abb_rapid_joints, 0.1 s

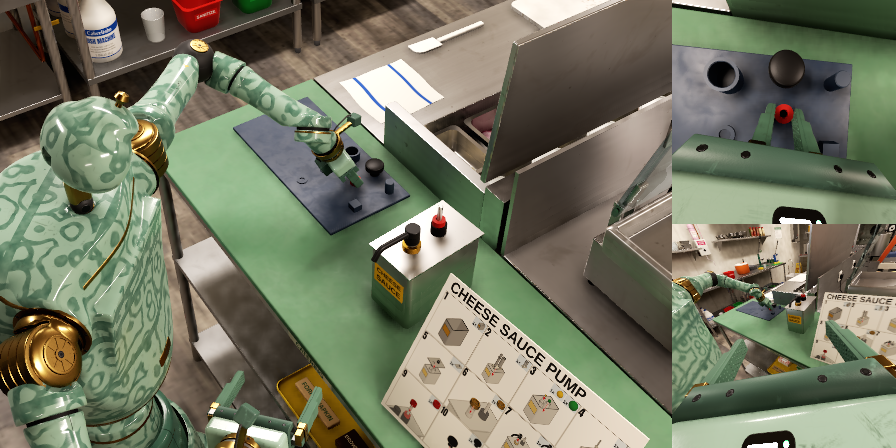R joints 43 46 8 108 -91 104 -72, 436 -249 351, 17 97 -19, 98 -16 11, 110. L joints 104 90 -119 107 -143 64 49, 437 554 27, 39 28 -88, 57 -82 -1, 25. Torso joints 327. Base. Camera 641 -960 1450, -11 69 -72, 99 15 -1
T_ROB_R: MoveAbsJ [43.1,45.6,8.1,108.5,-91.4,103.5,-71.7], vmax, fine, tool0;
T_ROB_R: g_MoveTo 110.0;
T_ROB_L: MoveAbsJ [104.5,90.2,-119.0,107.4,-142.7,64.2,49.3], vmax, fine, tool0;
T_ROB_L: g_MoveTo 24.7;
Set_torso [327.2];
Set_base [0.0,0.0,0.0];

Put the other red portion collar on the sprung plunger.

T_ROB_L: MoveAbsJ [104.9,90.5,-118.3,107.8,-142.4,65.2,48.0], vmax, fine, tool0;
T_ROB_L: g_MoveTo 1.2;
Set_base [-0.1,-0.1,0.0];
